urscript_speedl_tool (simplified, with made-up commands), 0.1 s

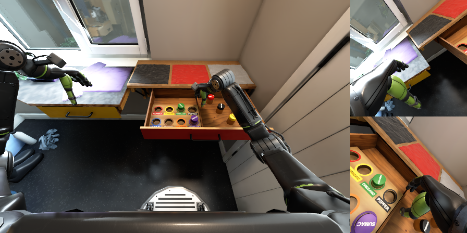R 139 444 490, -1 100 1, -24 -1 97, 54, tips 15 12 124, 24 81 126, 7 81 125, -10 40 66, -21 39 60. L -381 304 382, 0 100 0, 0 0 -100, 96, tips 15 12 123, 21 -106 124, 4 -106 125, -13 -107 122, -28 -104 102. Base. Head 0 50. Camera 543, 0 77 64, 100 0 0

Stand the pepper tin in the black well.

right: speedl(in_tool([-0.165, -0.030, 0.000, -0.01, 0.00, 0.11]), a=5)
right: rq_move(111)
right: set_thumb([0.000, 0.000, 0.000])
right: set_index([0.000, 0.000, 0.000])
right: set_middle([0.000, 0.000, 0.000])
right: set_ring([0.000, 0.000, 0.000])
right: set_little([0.000, 0.000, 0.000])
left: speedl(in_tool([0.000, 0.000, 0.000, 0.00, 0.00, 0.00]), a=5)
left: rq_move(0)
left: set_thumb([0.000, 0.000, 0.000])
left: set_index([0.000, 0.000, 0.000])
left: set_middle([0.000, 0.000, 0.000])
left: set_ring([0.000, 0.000, 0.000])
left: set_little([0.000, 0.000, 0.000])
set_base([0.000, 0.000, 0.00])
set_head([0.00, 0.00])
